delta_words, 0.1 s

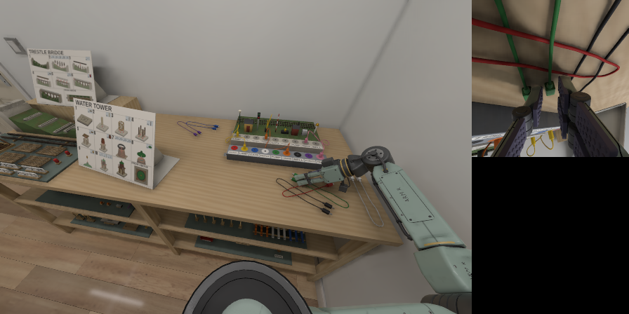R 269 504 414, -67 68 28, -58 -26 -77, 18. Base. Camera 531, 0 68 73, 100 0 0

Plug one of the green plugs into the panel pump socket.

R left 5 down 4 away 4 tipaway 0 close 18 B500500500
